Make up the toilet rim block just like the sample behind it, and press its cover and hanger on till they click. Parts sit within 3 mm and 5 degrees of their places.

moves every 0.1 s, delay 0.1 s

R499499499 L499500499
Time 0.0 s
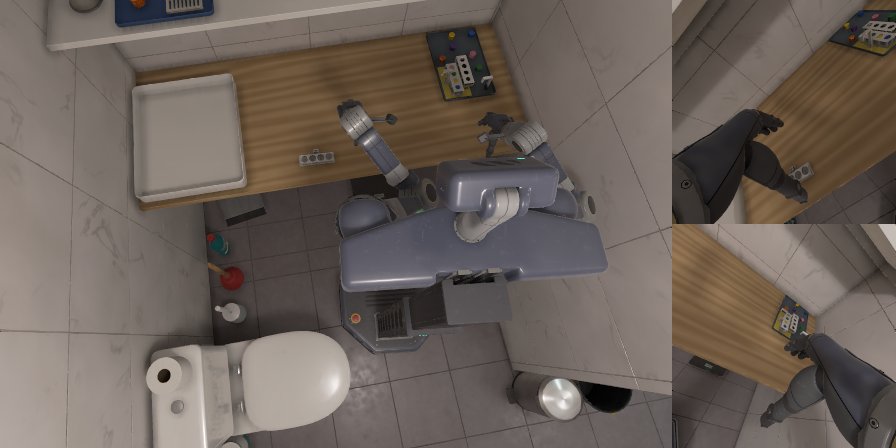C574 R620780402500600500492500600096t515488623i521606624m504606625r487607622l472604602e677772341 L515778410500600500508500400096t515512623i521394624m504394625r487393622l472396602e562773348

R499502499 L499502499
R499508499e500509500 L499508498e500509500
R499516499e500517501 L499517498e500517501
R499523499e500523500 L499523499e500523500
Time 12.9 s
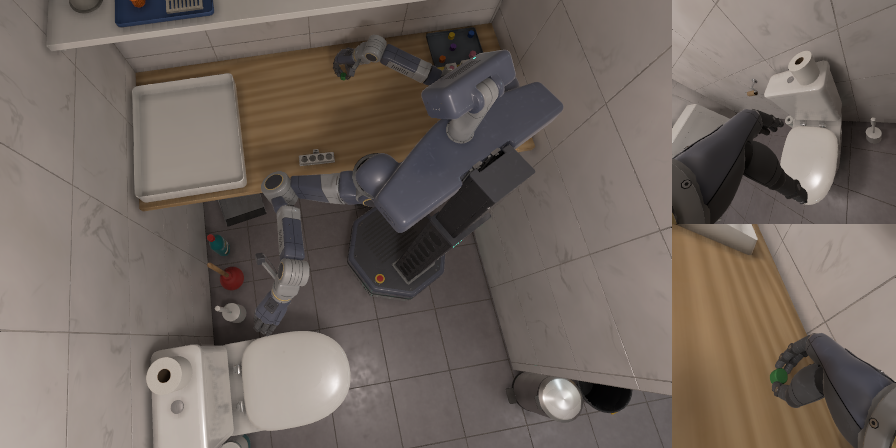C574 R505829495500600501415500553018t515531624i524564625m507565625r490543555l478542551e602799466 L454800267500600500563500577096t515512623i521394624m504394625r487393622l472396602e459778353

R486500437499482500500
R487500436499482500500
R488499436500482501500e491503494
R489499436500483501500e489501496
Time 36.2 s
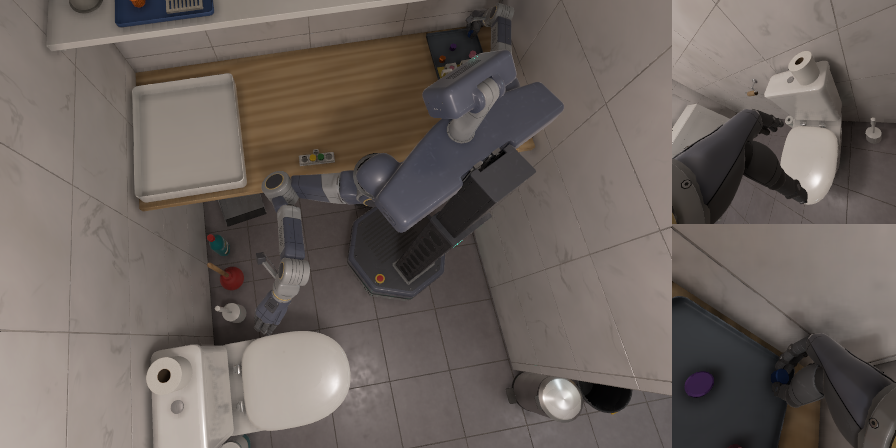C574 R643842565500600500485500599018t515530624i524562626m506565625r491540559l479540554e645793462 L455800267500600500563500577096t515512623i521394624m504394625r487393622l472396602e459778353

R500488499
R494480495
R483473488r499501499l500501499
R468476478500499500500
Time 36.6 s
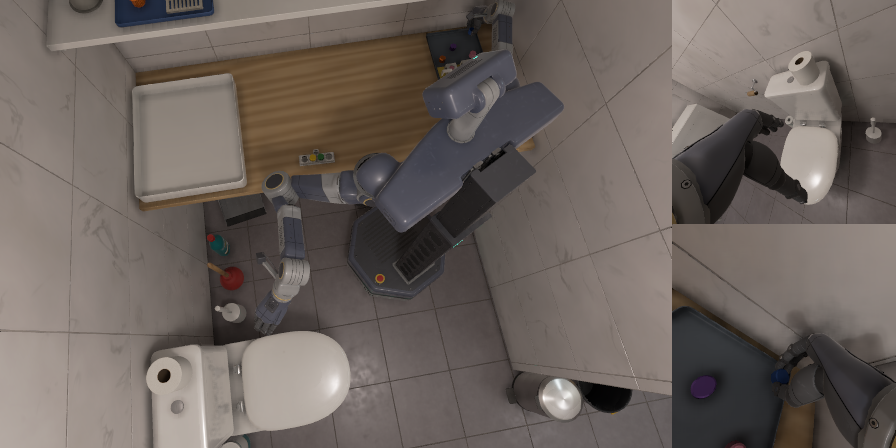C574 R641836564500600501485499599018t515530624i524562626m506565625r491541557l479541552e646793461 L455800267500600500563500577096t515512623i521394624m504394625r487393622l472396602e459778353

R455486470e498519482
R447495466499498500500r500501499e494521481
R445499465499496500500e490521482
R444500465499496500500e487519484
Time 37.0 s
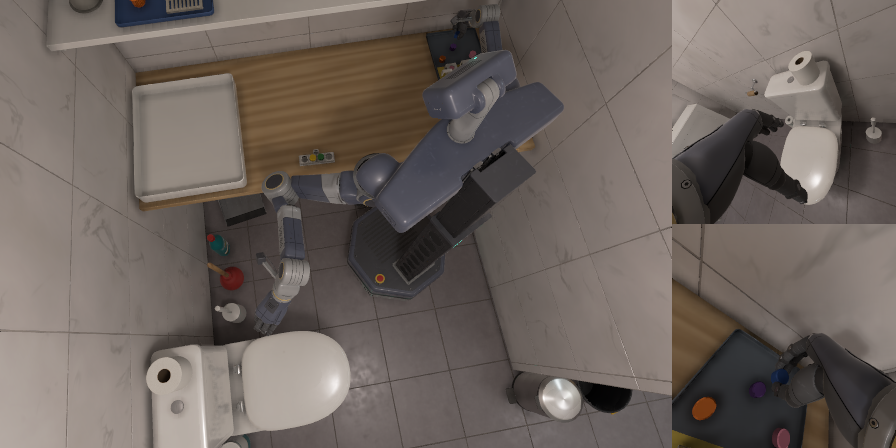C574 R621831551500600501483499598018t515530624i524562626m506565625r490542556l478542551e645801454 L455800267500600500563500577096t515512623i521394624m504394625r487393622l472396602e459778353

R444500465499496500500e485517487
R444500466500495500500e484515489
R445500466500495501500e484512492
R445499466499496501500e484510494
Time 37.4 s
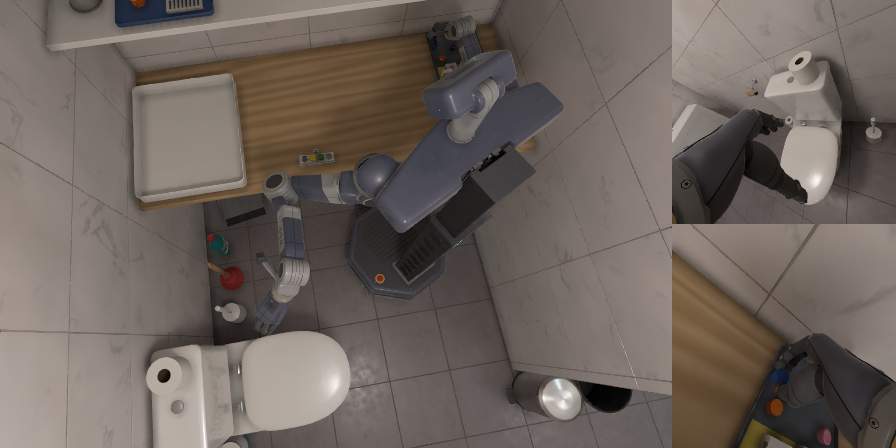C574 R597831536501600501476499597018t515530624i524562626m506565625r490542556l478542551e639809447 L454800267500600500563500577096t515512623i521394624m504394625r487393622l472396602e459778353

R446500465499496500500e484508497
R446500464500495500500e484507498
R447500464500495500500e483506499
R448500463499496500500e482504502
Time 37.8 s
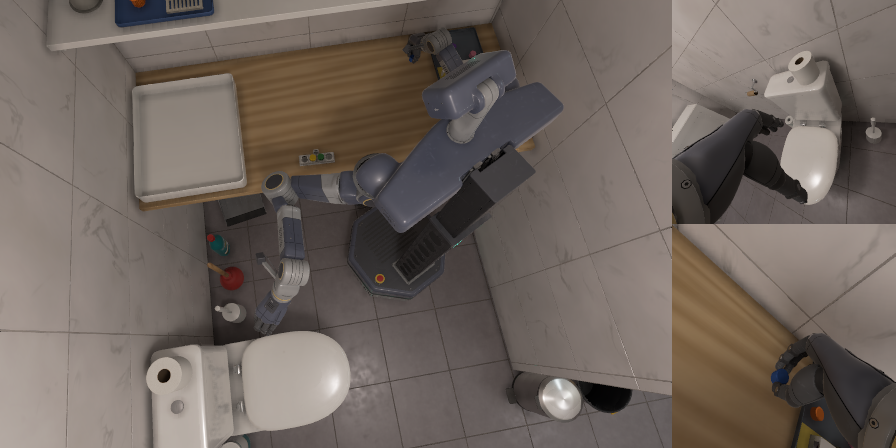C574 R573831520500600501470499595018t515530624i524562626m506565625r490542556l478542551e632813445 L454800267500600500563500577096t515512623i521394624m504394625r487393622l472396602e459778353

R448499462499496501500e482502504
R449499460500495501500e482501505
R451500459500496500500e480500507
R452500457500496500500e478499509
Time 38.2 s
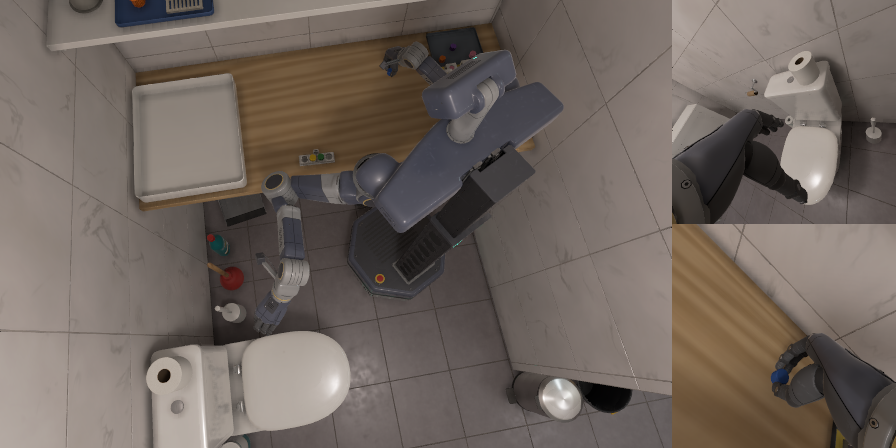C574 R550830503500600500464500593018t515530624i524562626m506565625r490542556l478542551e624814446 L454800267500600500563500577096t515512623i521394624m504394625r487393622l472396602e459778353

R453500456500495500500e475497510
R454499456499495500500e473496511
R455499455499496501500e469494511
R456500453500496501500e467494509
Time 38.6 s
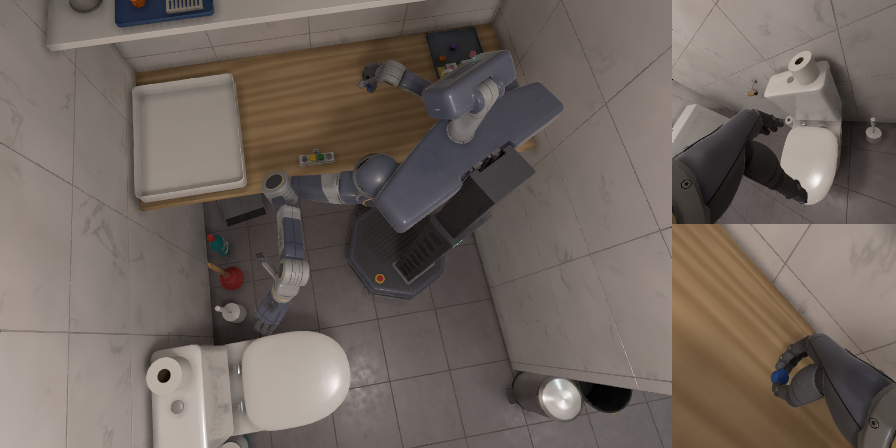C574 R529830484501600500458500591018t515530624i524562626m506565625r490542556l478542551e613813450 L454800267500600500563500577096t515512623i521394624m504394625r487393622l472396602e459778353

R458500452500496500500e464492507
R459500451500496500500e461491504
R459499451500495501500e458489501
R459499451499495501500e457488497
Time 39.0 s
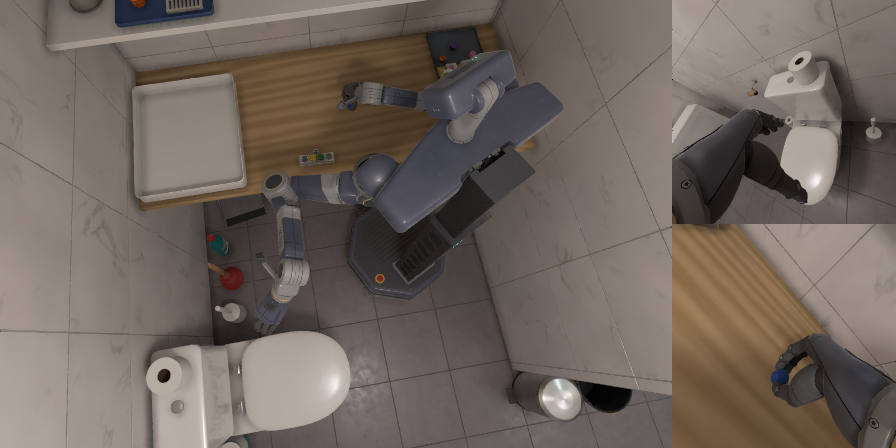C574 R511831462501600501453500588018t515530624i524562626m506565625r490542556l478542551e597810453 L454800267500600500563500577096t515512623i521394624m504394625r487393622l472396602e459778353

R460499450499495500500e455487493
R460499449500496500500e454485488
R460499449500496501500e455484483
R460499450500496501500e456482479
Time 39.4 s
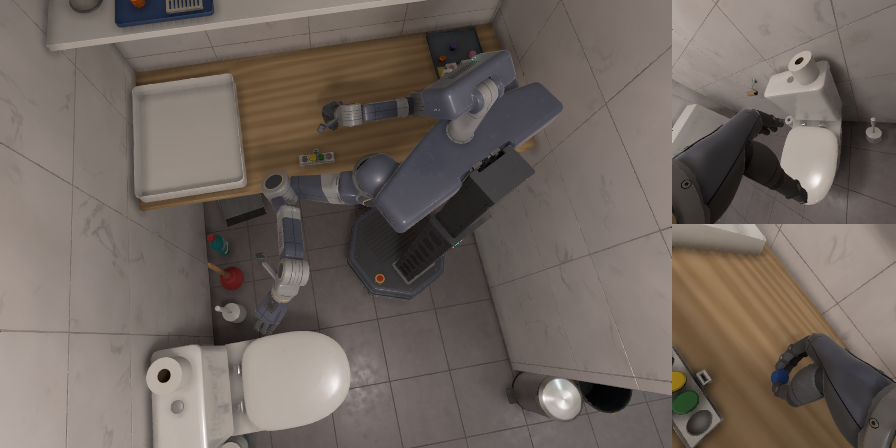C574 R493831440501600500447500585018t515530624i524562626m506565625r490542556l478542551e578804450 L454800267500600500563500577096t515512623i521394624m504394625r487393622l472396602e459778353

R460500450499497501500e456480474
R462501454499498501500
R466504459500498501500
R474508469
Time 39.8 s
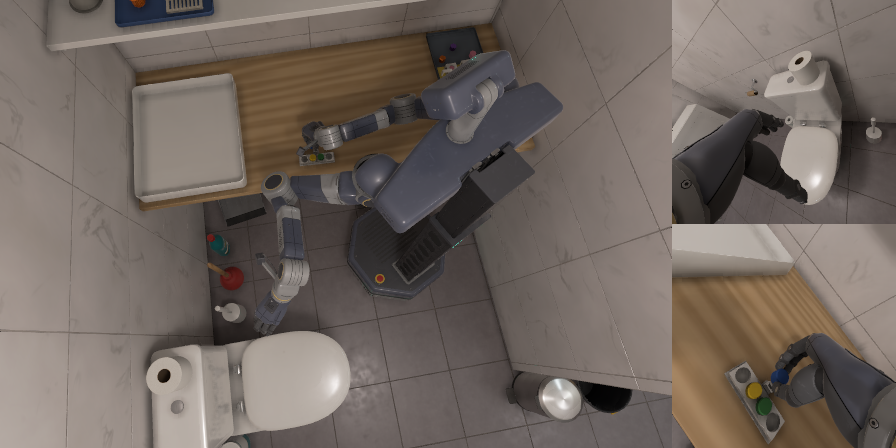C574 R475831420501600500444501583018t515530624i524562626m506565625r490542556l478542551e559796439 L454800267500600500563500577096t515512623i521394624m504394625r487393622l472396602e459778353

R485510482
R494508492
hold
R501500500
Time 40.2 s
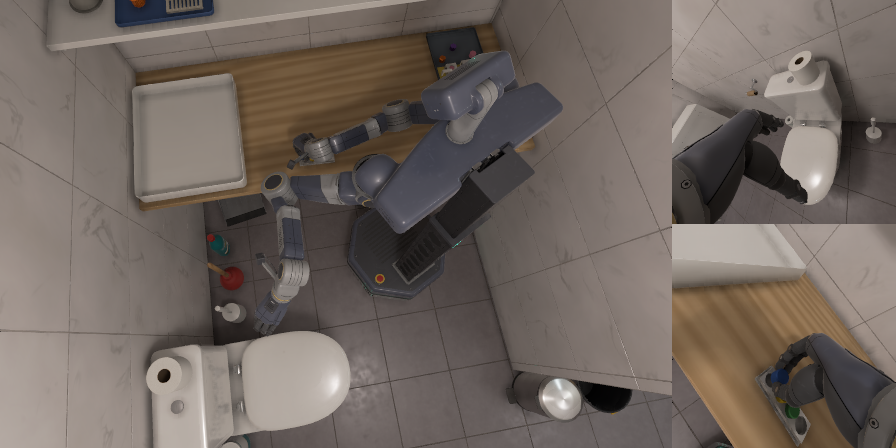C574 R469835412500600500443500582018t515530624i524562626m506565625r490542556l478542551e553792430 L454800267500600500563500577096t515512623i521394624m504394625r487393622l472396602e459778353

hold
R501499500
R501501500
R501505501
R502508501
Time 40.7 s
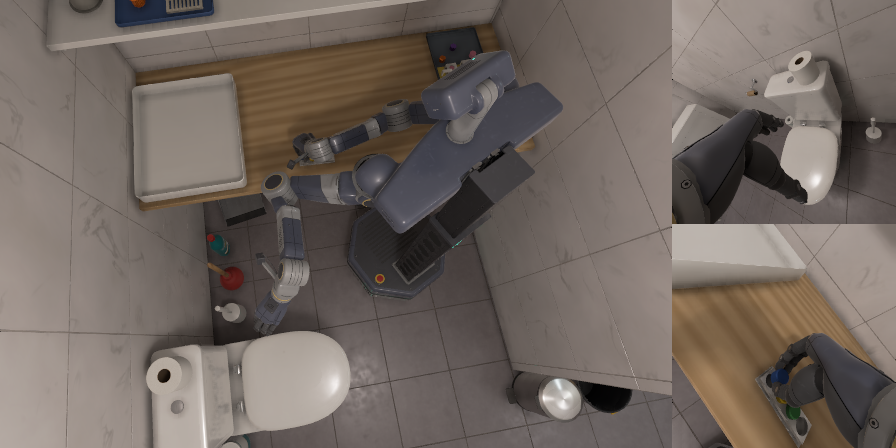C574 R469835412500600500443500582018t515530624i524562626m506565625r490542556l478542551e553792430 L454800267500600500563500577096t515512623i521394624m504394625r487393622l472396602e459778353

R502509501
R501509500
R501508500
R502505500
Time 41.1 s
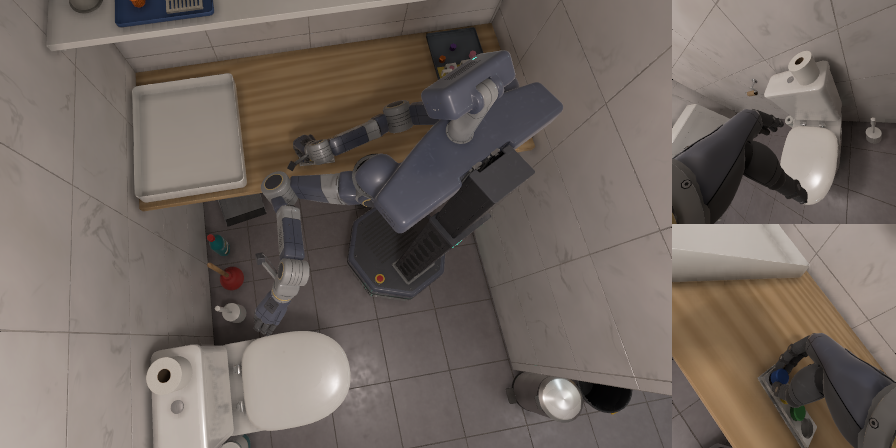C574 R469839413500600500443500582018t515530624i524562626m506565625r490542556l478542551e554793429 L454800267500600500563500577096t515512623i521394624m504394625r487393622l472396602e459778353

R502502499500500500500
hold
Rt500514496i500493498m499492497
hold
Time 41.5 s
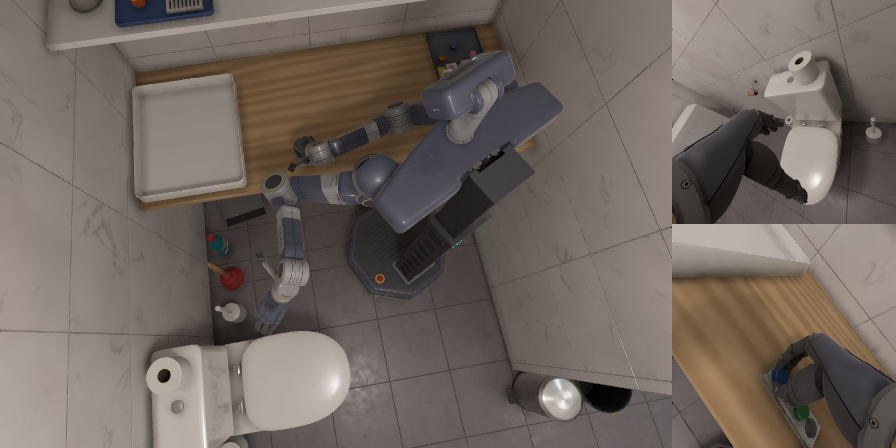C574 R469841413500600500443500582018t515530624i524562626m506565625r490542556l478542551e554794429 L454800267500600500563500577096t515512623i521394624m504394625r487393622l472396602e459778353

hold
hold
R502498501
hold
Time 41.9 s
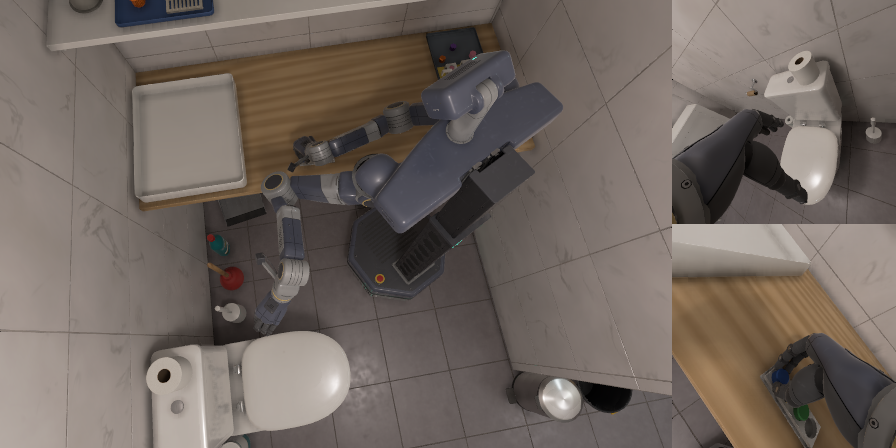C574 R469841413500600500443500582018t515530624i525562625m505565625r490542556l478542551e554794429 L454800267500600500563500577096t515512623i521394624m504394625r487393622l472396602e459778353

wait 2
Rt501507498i499497499m500496498
R502498500t501500500i500499500m500499500
R502497500t500499500i500502500m500502500
R501495500t500498500i500503500m500503500
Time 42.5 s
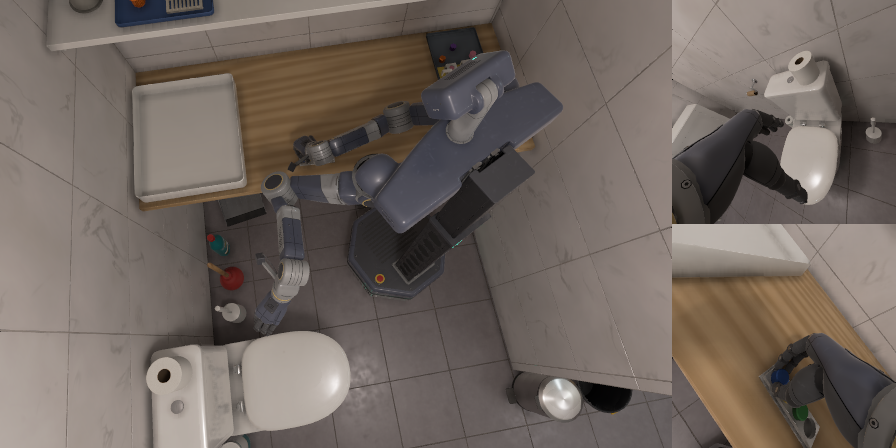C574 R469841413500600500443500582019t515529625i525562625m505565625r490542556l478542551e554794429 L454800267500600500563500577096t515512623i521394624m504394625r487393622l472396602e459778353

R501490500t500497500i500504500m500504500
R503484502t500492500i500509500m500508500r500499502l500499501
R513479512t500491500i499511500m501508500r500497503l500498504
R523478524500501500500i499508500m501505500r500498506l500499503e514505525
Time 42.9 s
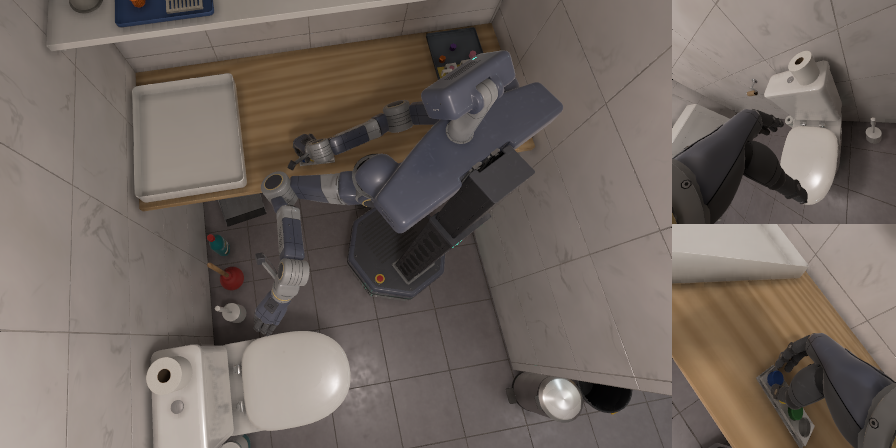C574 R469837413500600500443500582028t515525625i525567626m505570625r490542557l478541551e554793430 L454800267500600500563500577096t515512623i521394624m504394625r487393622l472396602e459778353

R534485536500502500500r500499504l501499506e525511532
R542494545500503500500r500500503e535517532
R544499549500505499500r500500502l501499504
R543500549500506499500r500500502
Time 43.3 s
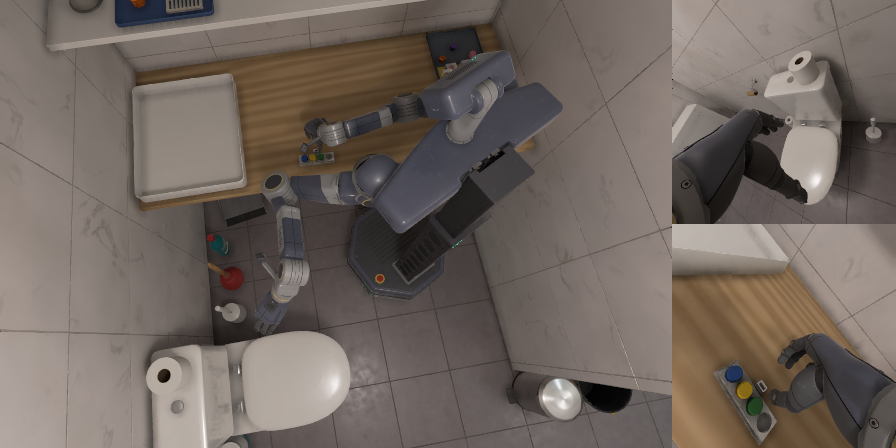C574 R482830428500600500445500584041t515519625i524575626m506575625r490540562l479539558e565798443 L454800267500600500563500577096t515512623i521394624m504394625r487393622l472396602e459777353

R542499549500506500500r500500502
R542500550500507500500r500500502e541514515
R542500550500507499500e540511512
R543500550501507499500e540511507
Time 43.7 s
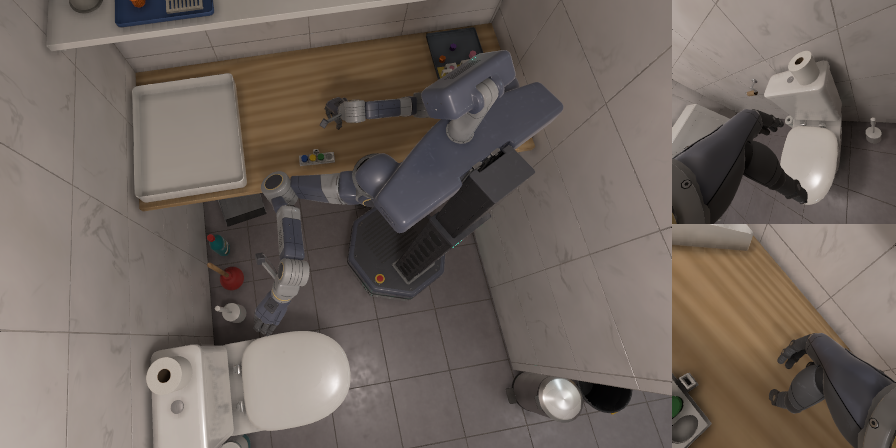C574 R500830450500600499453500589041t515519625i524575626m506575625r490540565l479539559e583806451 L454800267500600500563500577096t515512623i521394624m504394625r487393622l472396602e459778353

R544500549501507500500e539510503
R545500547500507500500
R546499546500507500500
R547499545500507500500
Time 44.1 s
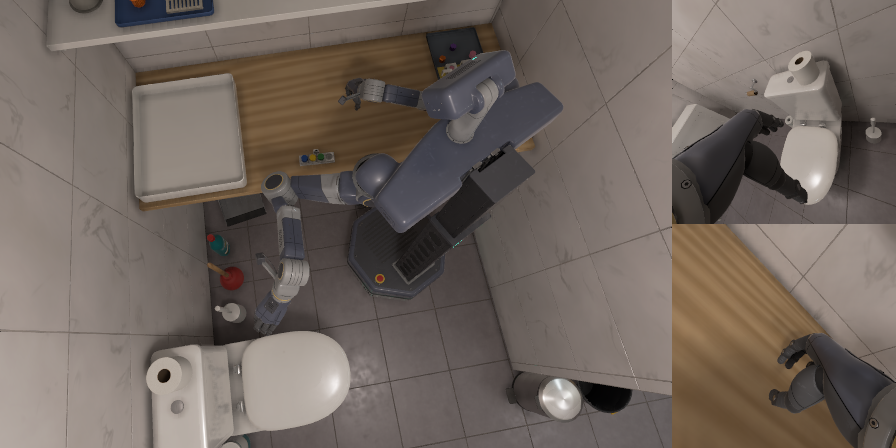C574 R519830471500600500463500593042t515519625i524575626m506575625r490540565l479539559e601811452 L454800267500600500563500577096t515512623i521394624m504394625r487393622l472396602e459778353

R549499543500507499500e532506491
R551500541501507499500e530505490
R553500538501507500500e528506487
R555499536500507500500e525506485
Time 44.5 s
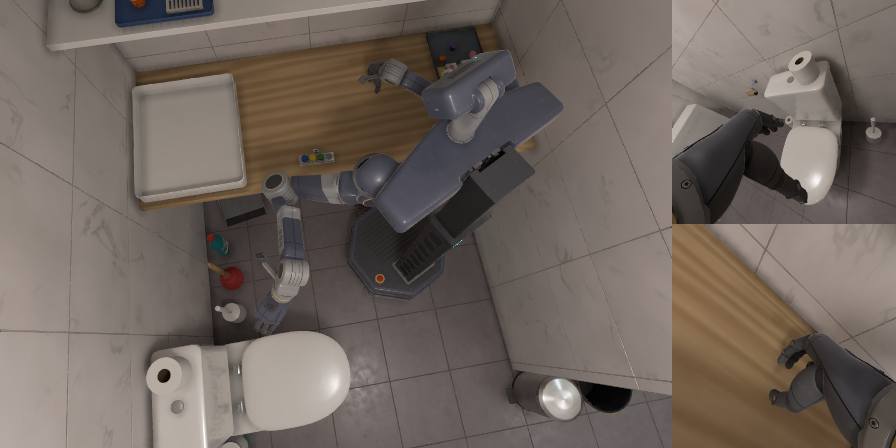C574 R539830491500600500473500596042t515519625i524575626m506575625r490540565l479539559e615814448 L454800267500600500563500577096t515512623i521394624m504394625r487393622l472396602e459778353

R557499534500507500500e522504484
R558500531500507500500e519503484
R558500528500507500500e517503485
R559500527500507500500e515502487
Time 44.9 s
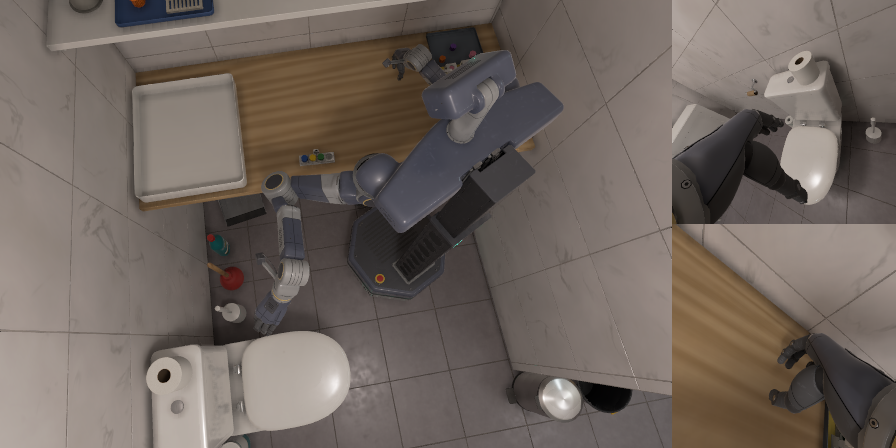C574 R563830506500600500483500599042t515519625i524575626m506575625r490540565l479539559e625817441 L454800267500600500563500577096t515512623i521394624m504394625r487393622l472396602e459778353

R560500525500507499500e514501489
R561500524500507499500e513499492
R562499523501507500500e514498494
R562499522501507500500
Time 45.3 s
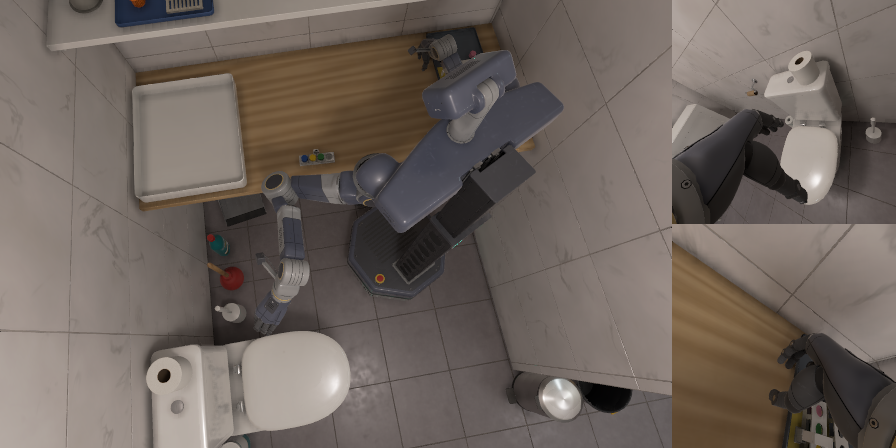C574 R589830518500600499493501600042t515519625i524575626m506575625r490540565l479539559e631817436 L454800267500600500563500577096t515512623i521394624m504394625r487393622l472396602e459778353

R562500521500507500500
R562500521500506500500
R561500522500505500500e519490506
R560500522500504500500e520487509
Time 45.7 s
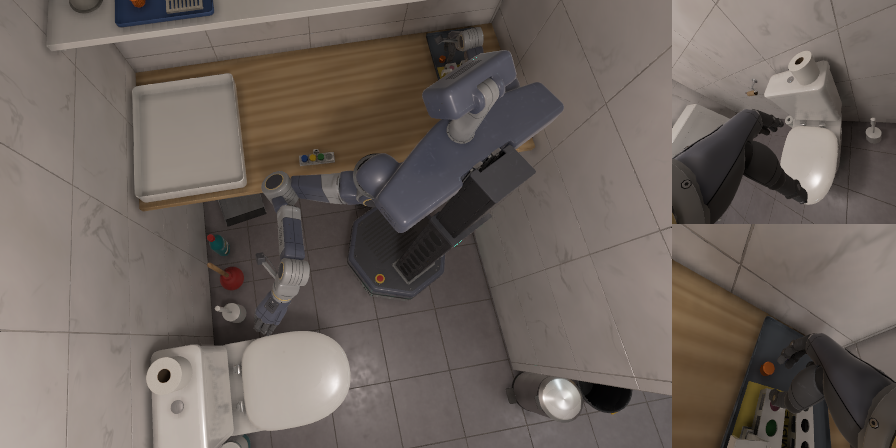C574 R616830527500600500503500600042t515519625i524575626m506575625r490540565l479539559e637815436 L454800267500600500563500577096t515512623i521394624m504394625r487393622l472396602e459778353

R554503521501503500500e517488508
R544507518501502500500
R530509512
R517509507
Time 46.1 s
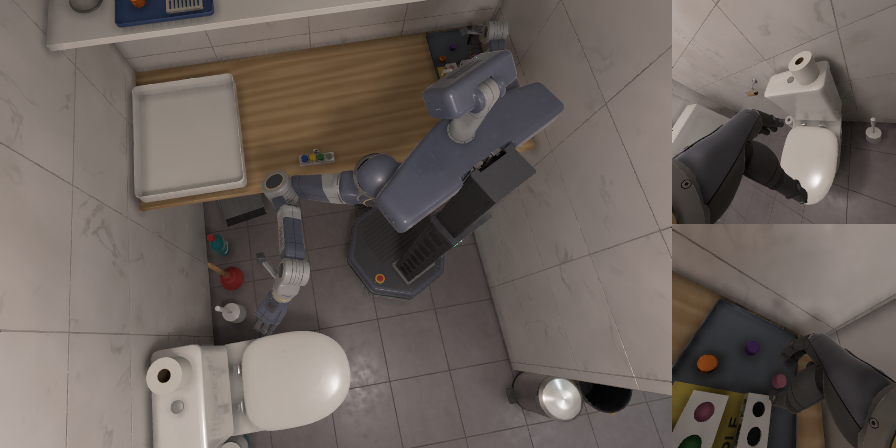C574 R639832537499600500508500600042t515518625i524575626m506575625r490540565l479539559e645810439 L455800267500600500563500577096t515512623i521394624m504394625r487393622l472396602e459778353

R507506503
hold
hold
hold
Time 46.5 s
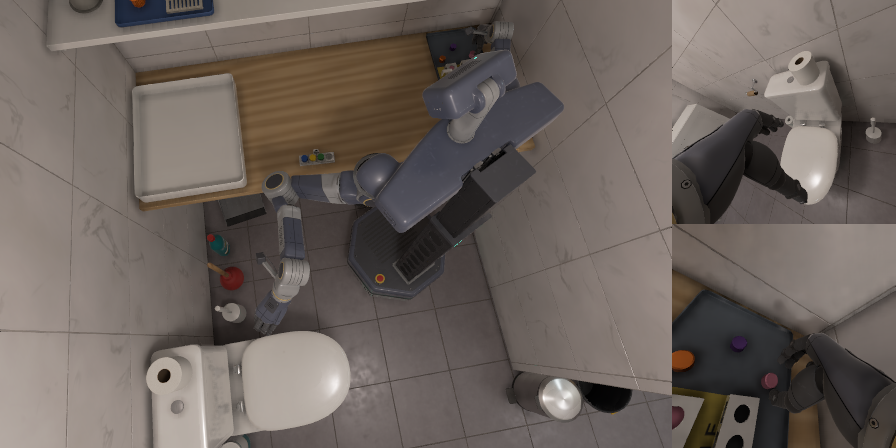C574 R643835539500600500508500600042t515518625i524575626m506575625r490540565l479539559e646809440 L454800267500600500563500577096t515512623i521394624m504394625r487393622l472396602e459778353

hold
hold
R500500499
hold
R500500499
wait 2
R500507499t500505500i500495500m500496500
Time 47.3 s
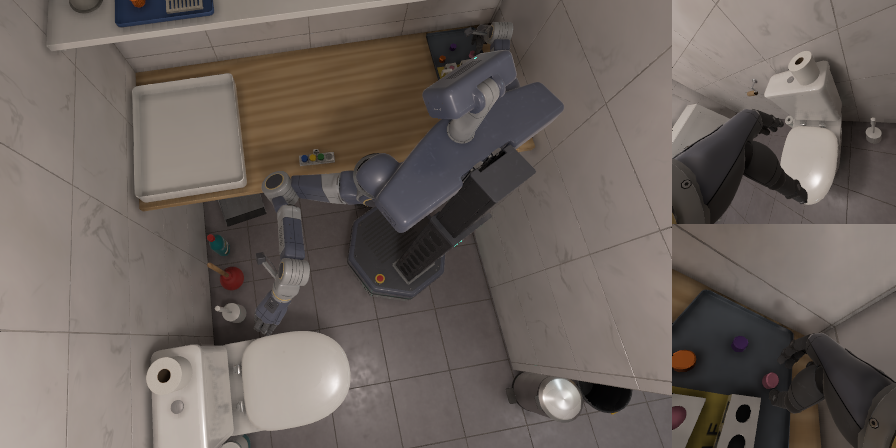C574 R643835539500600500508500600042t515518625i524575626m506575625r490540565l479539559e645809440 L454800267500600500563500577096t515512623i521394624m504394625r487393622l472396602e459778353

R500514498500500499500t500506500i500494500m500495500
R500516498t500506500i500494500m500495500
R500513499t500505500i500494500m500495500
R500507499t500505500i500494500m500495500
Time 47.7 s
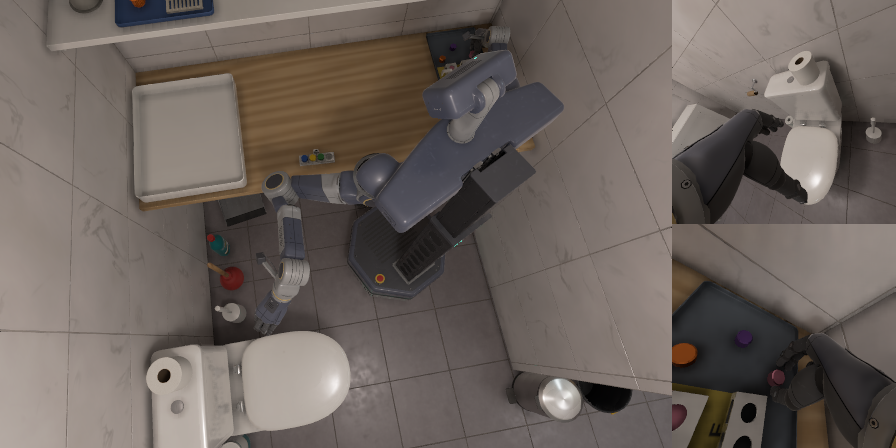C574 R643841539501600500508500600030t515524625i524569626m506570625r490540565l479539559e644811438 L454800267500600500563500577096t515512623i521394624m504394625r487393622l472396602e459778353

Rt500505500i500494500m500495500
Rt500505500i500494500m500495500
Rt500501500m500495500
Rt500503499i499497499m500499499
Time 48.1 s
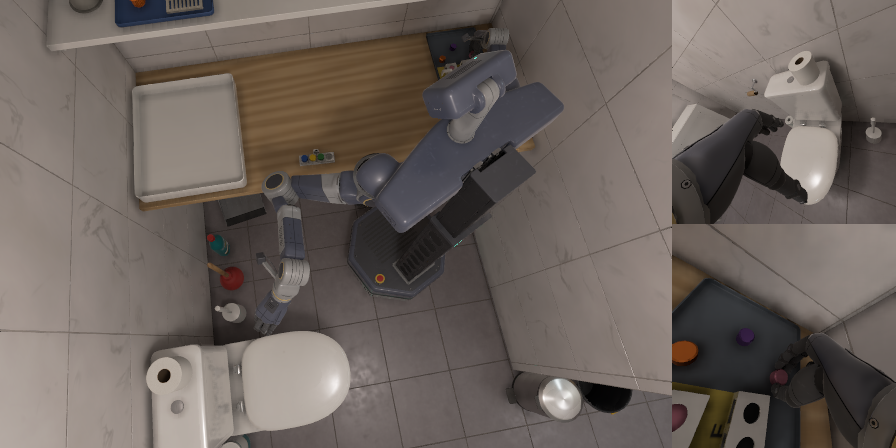C574 R642842539501600500508500600021t515528625i524563626m506565626r490540565l479539559e643811438 L454800267500600500563500577096t515512623i521394624m504394625r487393622l472396602e459778353

Rt501509497i499496498m500497498r500501499l500500499
Rt502516496i499494498m500496498r500500497l500500497
Rt502516495i499493498m500494498l501500497
Rt501515496i498492498r500500497
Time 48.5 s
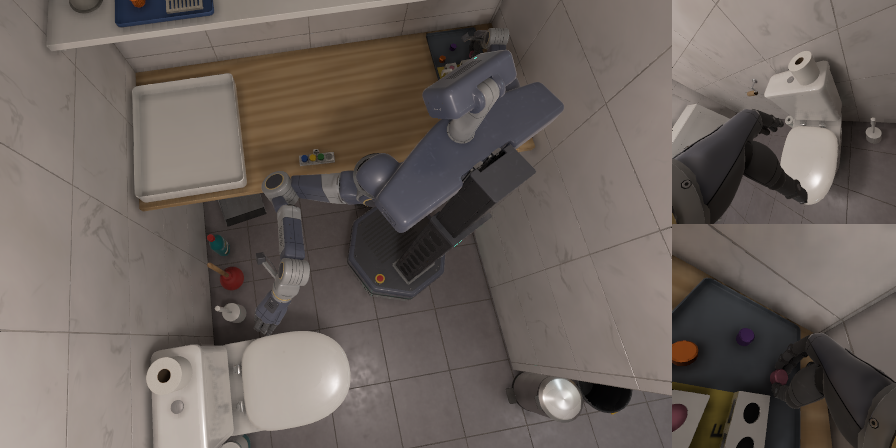C574 R642842539501600500508500600019t515530624i524563626m506564625r490540563l479539558e643811438 L454800267500600500563500577096t515512623i521394624m504394625r487393622l472396602e459778353

R500493500m500493497r500500497l501501497
R498484499i498491497
R490473495r500500497l500500498
R479468490r500501497l500500498e503497504
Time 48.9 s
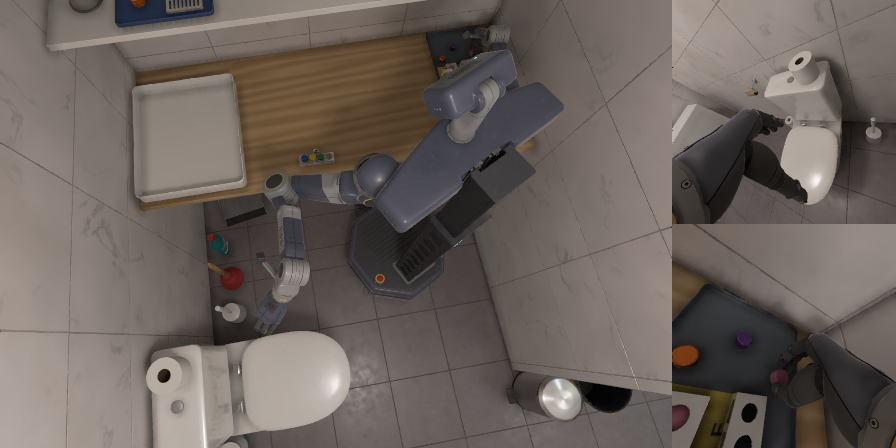C574 R642837538500600500508500600018t515530624i524562626m507564625r490540560l479540554e644811439 L454800267500600500563500577096t515512623i521394624m504394625r487393622l472396602e459778353

R462476484500498500500
R448489478
R440497476499497501500i499492498r499501498l500501499
R440499477500496500500e484509496
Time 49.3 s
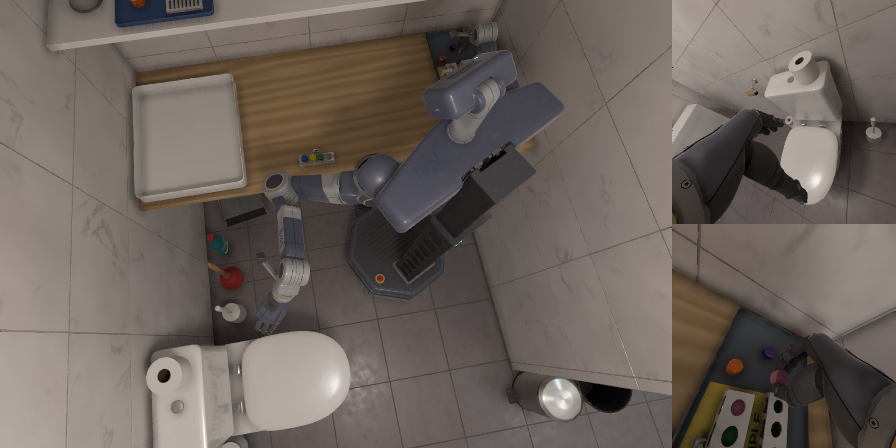C574 R623829531500600500506500600018t515530624i524562625m507564625r491541558l479540553e641813438 L455800267500600500563500577096t515512623i521394624m504394625r487393622l472396602e459778353

R440500479500495500500e486506498
R440500479500495501500r500502499l500501499e485504502
R440500478499495501500e485503505
R440500477499495500500e485502508
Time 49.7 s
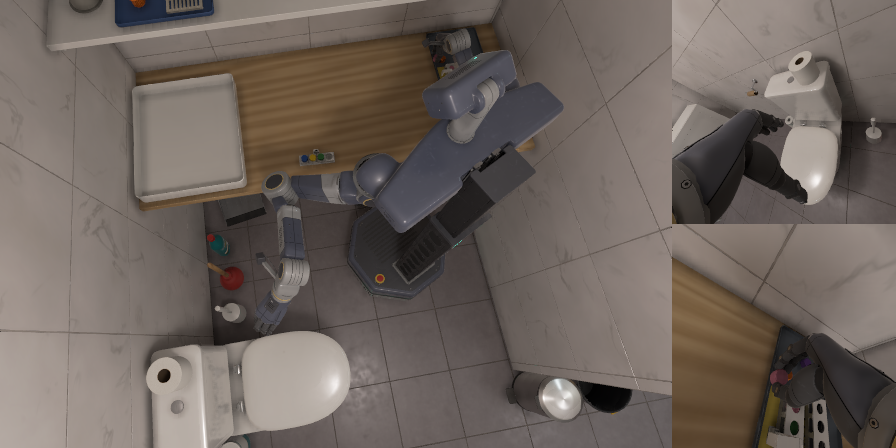C574 R597829521500600500499500600018t515530624i524562626m507564625r490542556l478541551e634816437 L454800267500600500563500577096t515512623i521394624m504394625r487393622l472396602e459778353

R441499476500496500500e485500510
R442499474500496501500e485499511
R444500471500495501500e484499512
R445500468500495500500e482498514
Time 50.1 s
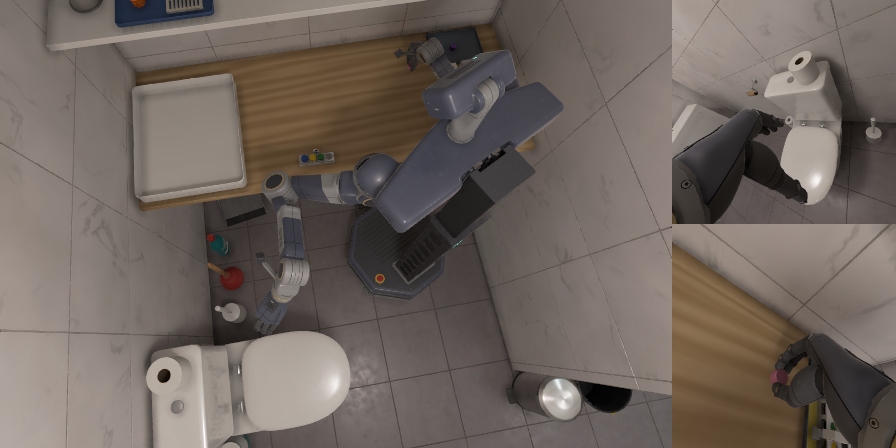C574 R571829510500600500492500600018t515530624i524562626m507564625r490543556l478542551e628816440 L454800267500600500563500577096t515512623i521394624m504394625r487393622l472396602e459778353

R447499465500495500500e480497514
R449499462500495501500e478497513
R452500459499496501500e476497511
R455500456499496500500e474496510
